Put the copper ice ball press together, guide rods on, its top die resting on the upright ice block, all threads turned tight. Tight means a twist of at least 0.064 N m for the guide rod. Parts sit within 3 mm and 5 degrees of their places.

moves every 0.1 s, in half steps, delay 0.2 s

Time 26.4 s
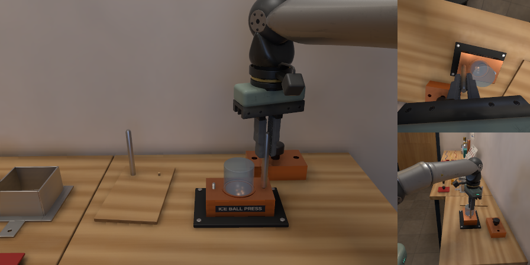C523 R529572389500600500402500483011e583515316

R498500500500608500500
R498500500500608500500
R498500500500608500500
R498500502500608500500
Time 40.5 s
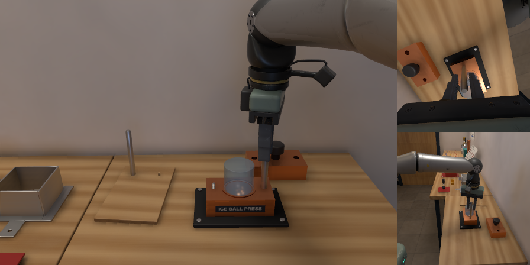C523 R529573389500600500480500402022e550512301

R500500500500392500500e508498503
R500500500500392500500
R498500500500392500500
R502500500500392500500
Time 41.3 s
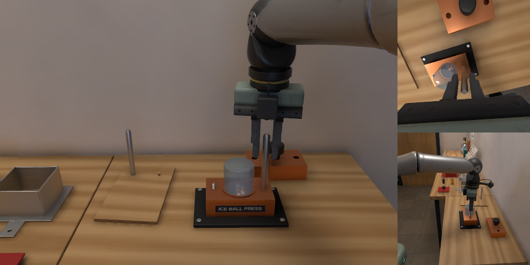C523 R529573389500600500599500488022e556510303

R500500500500392500500
R500500500500392500500
R500500500500394500500
R500500500500394500500
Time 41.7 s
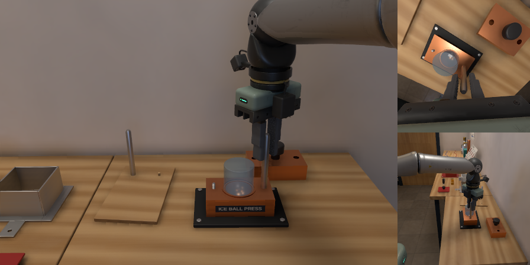C523 R529573389500600500576500565022e559510304

R500500500500392500500
R500500500500392500500
R500500500500392500500e506500503
R500500500500392500500
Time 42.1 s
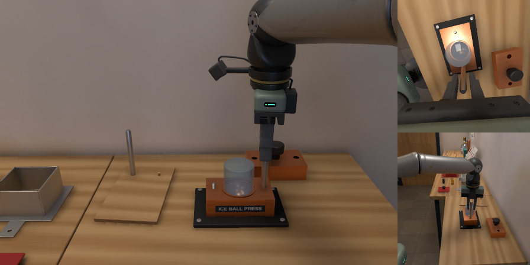C523 R529573389500600500504500600022e562510305

R500500500500392500500
R500500500500392500500
R500500500500392500500
R500500500500392502500
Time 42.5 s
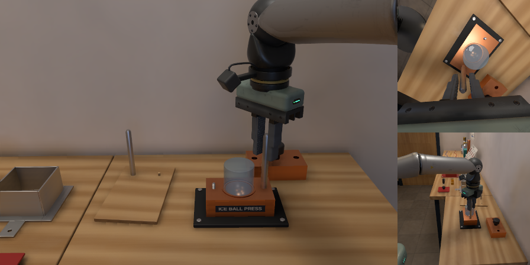C523 R529573389500600500429500571022e564510306

R500500500500394502500
R500500500500416500500
R500500500500448500500
R500502500500466500500
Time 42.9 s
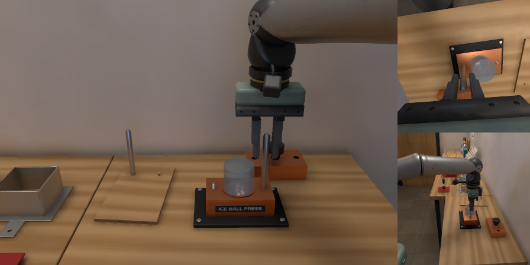C523 R529573389500600500400500497022e567511307

R500502500500470500500e532506516
R500502500500472500500e559514531
R504500501500472500500e568520539
R498500500500472500500e565526543
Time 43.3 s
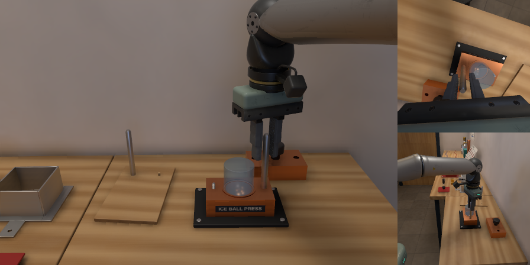C523 R528573389500600500407500464022e570511309

R498498500500476502500e556526539
R498498500
R498498500
hold
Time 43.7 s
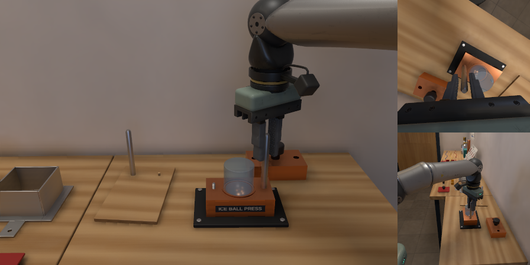C523 R529573389500600500416500446022e584516317

R500500500500500500478
hold
hold
hold
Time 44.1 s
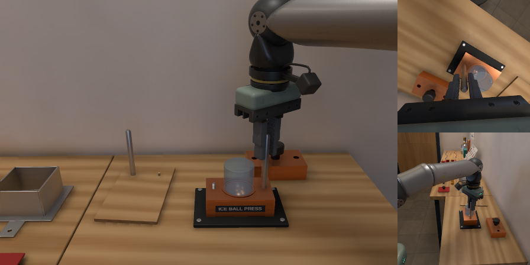C523 R529573389500600500416500445012e585517318

R500500500500516500500
R500500500500558500500
R500500500500594500500
R500500500500606500500
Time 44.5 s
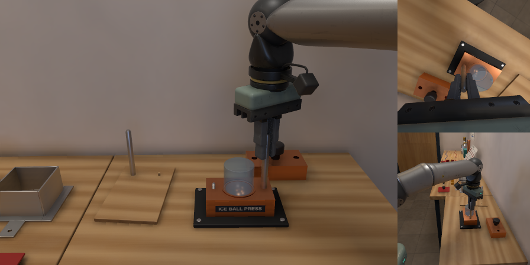C523 R529573389500600500411500455011e584516318

R500500500500608500500
R498500500500608500500
R498500500500608500500
R498500500500608500500
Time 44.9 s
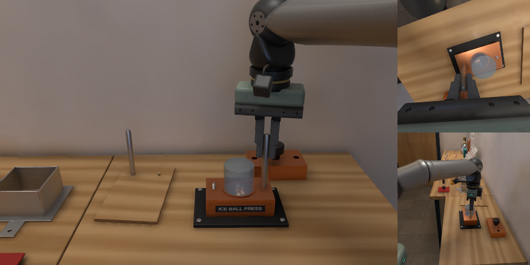C523 R529573389500600500406500533011e580514314

R498500500500608500500
R496500499500606500500
R496500501500608500500
R496500501500608500500
